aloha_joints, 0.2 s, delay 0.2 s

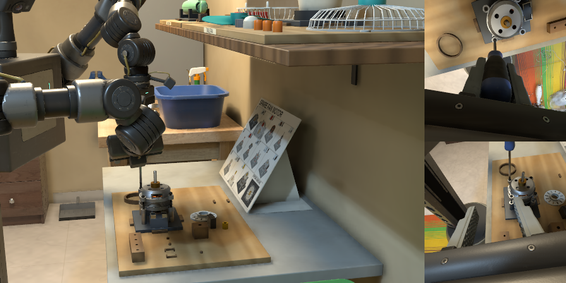R joints 103 57 -101 99 -52 63 -143, 459 -242 240, -34 81 -47, 90 42 7, 52. L joints 136 -5 -114 103 -50 38 13, 422 -34 247, 0 -1 -100, -16 -99 1, 29. Torso joints 682. Base. Camera 822 -1457 558, -14 96 -22, 99 14 -1
[2.367, -0.088, -1.984, 1.803, -0.878, 0.657, 0.231, 0.26, 1.803, 1.003, -1.769, 1.724, -0.913, 1.103, -2.494, 0.47, 0.682, 0.000, 0.000, 0.000]

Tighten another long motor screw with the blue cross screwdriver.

[2.410, -0.117, -2.059, 1.807, -0.774, 0.677, -0.264, 0.00, 1.804, 1.001, -1.771, 1.719, -0.915, 1.106, -2.496, 0.47, 0.682, 0.000, 0.000, 0.000]
